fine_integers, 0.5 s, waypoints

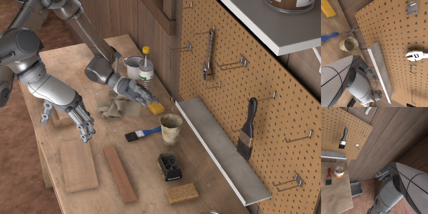R 485 44 660, 0 0 -100, 100 0 0, 104, tips 9 -10 133, 25 112 135, 7 113 135, -11 113 131. L 470 603 326, 90 -43 10, -36 -57 74, 17, tips 15 -27 134, 16 -73 135, 7 -48 80, -11 -44 71. Camera 1054 -768 1521, -29 71 -64, 92 38 1
48523,4436,65966,-22211,-22218,38,10370,876,-996,13308,2490,11223,13492,654,11267,13535,-1139,11306,13135,47013,60271,32560,16369,3188,14685,1701,1470,-2724,13447,1645,-7340,13508,655,-4751,8014,-1107,-4355,7106

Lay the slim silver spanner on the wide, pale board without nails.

48550,4366,65959,-22206,-22234,36,10370,877,-993,13309,2491,11222,13493,654,11266,13535,-1140,11305,13136,39950,74950,22103,20803,-902,14359,1707,1495,-2724,13450,1584,-7389,13554,645,-4742,8013,-1109,-4355,7116
